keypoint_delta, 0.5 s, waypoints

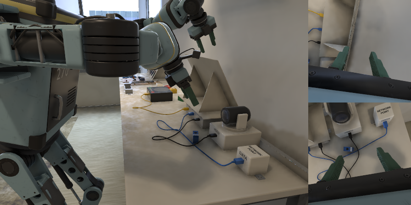R 130 201 656, 49 87 5, 11 0 -99, 80. L 250 32 928, 44 82 37, 84 -52 15, 50. Base. Camera 417, 0 31 95, 100 1 0

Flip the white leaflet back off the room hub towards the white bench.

R500500499500500500500500500 L500500499 B499520493
